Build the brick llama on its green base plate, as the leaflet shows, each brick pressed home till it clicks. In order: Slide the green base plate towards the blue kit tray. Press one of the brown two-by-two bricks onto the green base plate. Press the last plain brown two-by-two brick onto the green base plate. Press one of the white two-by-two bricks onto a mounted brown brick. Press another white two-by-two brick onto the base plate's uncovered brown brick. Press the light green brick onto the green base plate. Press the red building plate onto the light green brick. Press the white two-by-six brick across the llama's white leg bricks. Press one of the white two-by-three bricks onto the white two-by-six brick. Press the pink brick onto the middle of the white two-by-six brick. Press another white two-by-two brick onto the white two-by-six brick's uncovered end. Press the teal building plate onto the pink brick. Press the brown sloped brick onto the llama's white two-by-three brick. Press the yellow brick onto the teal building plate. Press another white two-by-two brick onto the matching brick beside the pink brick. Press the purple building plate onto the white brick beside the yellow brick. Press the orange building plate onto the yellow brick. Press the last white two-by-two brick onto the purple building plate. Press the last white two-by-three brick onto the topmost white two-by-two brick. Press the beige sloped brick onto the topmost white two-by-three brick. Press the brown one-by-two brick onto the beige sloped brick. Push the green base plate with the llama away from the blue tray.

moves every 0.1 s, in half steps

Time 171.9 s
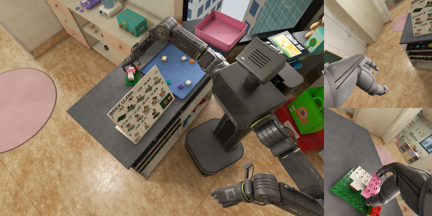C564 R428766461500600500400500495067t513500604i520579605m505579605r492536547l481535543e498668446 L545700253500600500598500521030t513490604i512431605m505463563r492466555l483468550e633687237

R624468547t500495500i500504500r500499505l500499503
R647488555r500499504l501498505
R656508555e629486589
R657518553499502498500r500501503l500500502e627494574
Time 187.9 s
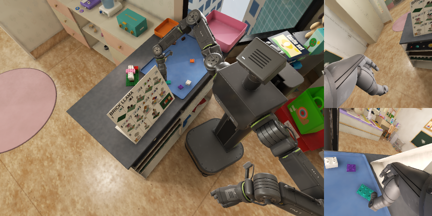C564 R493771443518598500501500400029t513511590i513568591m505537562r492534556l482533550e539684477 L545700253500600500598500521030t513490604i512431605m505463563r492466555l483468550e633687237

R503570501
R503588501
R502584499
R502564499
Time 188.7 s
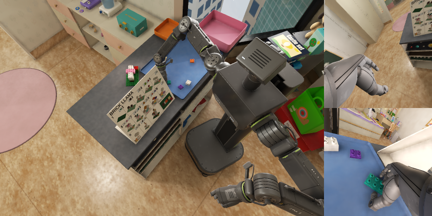C564 R493790444517598500501500400029t513511590i513568591m505537562r492534556l482533550e529691473 L545700253500600500598500521030t513490604i512431605m505463563r492466555l483468550e633686237

R502504499
hold
hold
Rt501505500i500495500
hold
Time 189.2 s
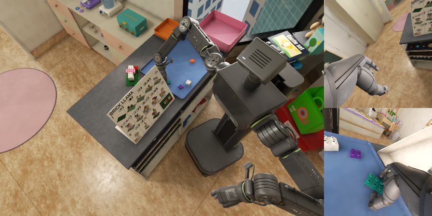C564 R493790444517599501501501400027t513512590i513566591m505537562r492534556l482533550e529691473 L545700253500600500598500521030t513490604i512431605m505463563r492466555l483468550e633687237

hold
Rt500504500i500495500
R502502499i501495500
hold
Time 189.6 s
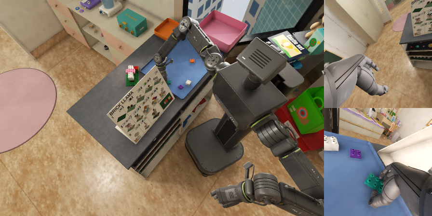C564 R493790443517599500501500400020t514516590i514560591m505537562r492534556l482533550e529691473 L545700253500600500598500521030t513490604i512431605m505463563r492466555l483468550e633687237

Rt500502501i500496501
Rt500503501i500496501
Rt500499500i499500500
Rt500502500i501498499m500500499r500500499l500500499
Rt500504499i501496498m500500497r500500497l500500498
hold
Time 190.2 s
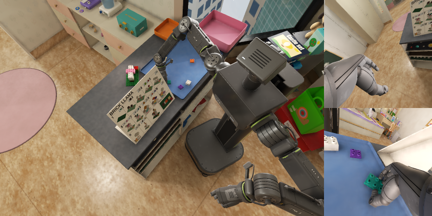C564 R493790443517599500501500400018t514517590i514558591m505537561r492534555l482533549e528691473 L545700253500600500598500521030t513490604i512431605m505463563r492466555l483468550e633687237

Rt500504499i501494498m500500497l501500498
Rm500500497r500500498l501501498
Rr500500498
Rm500500497r500500498l500500498
hold
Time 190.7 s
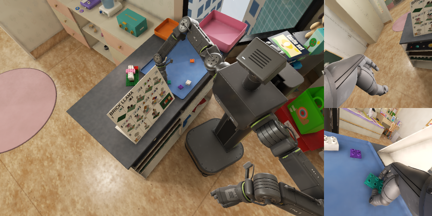C564 R493790444517599500501500400017t514519590i515558591m505537556r492534551l482534546e528691473 L545700253500600500598500521030t513490604i512431605m505463563r492466555l483468550e633686237

Rm500500498r500500498l500500498
Rm500500498r500500498
hold
Rm500501498r500501498l500501498
hold
R502498499
R502482499
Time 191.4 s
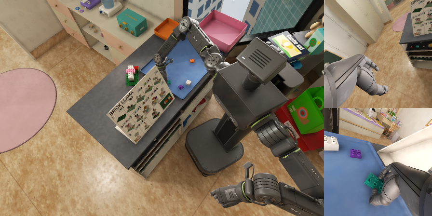C564 R493790444517599500501500400017t514519590i515558591m505538553r492534548l482535543e529691473 L545700253500600500598500521030t513490604i512431605m505463563r492466555l483468550e633687237

R497462503
R475436524t499501499i500495499r499501500
R449420548t499500499i500496499m500499502r500501501l500500501
R419424576t499501499l500499502
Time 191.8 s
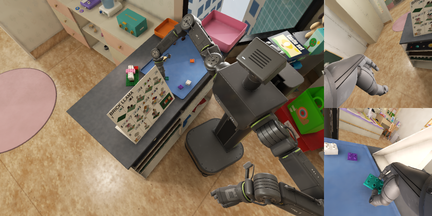C564 R487779448517599500501500400017t514518591i514558591m505537554r492535548l482535543e532688475 L545700253500600500598500521030t513490604i512431605m505463563r492466555l483468550e633686237

R398438591500504500500i501496499m500499502r500500502
R388454589498524501500t500503499i501495499m500500501r500500501
R388464580498546501500
R397470565497570499500t500504498m500501499r500500499l500501499
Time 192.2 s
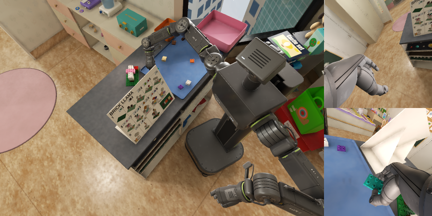C564 R469772463517598496485499401017t514518591i514558592m505537555r492535549l482534545e524692471 L545700253500600500598500521030t513490604i512431605m505463563r492466555l483468550e633687237

R410474554497586499500i501494497m500501498r500501498
R418478543497594499500
R425482538499598498500l500501499
R430482534499600498500
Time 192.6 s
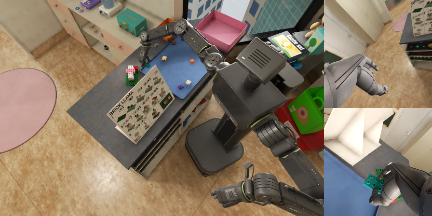C564 R455768470514598486437499423017t514519591i515558591m505538553r492536548l481535543e521693470 L545700253500600500598500521030t513490604i512431605m505463563r492466555l483468550e633687237

R433482531497600499500
R436482529497602499500
R441482529497602497500
R441482529497602497500
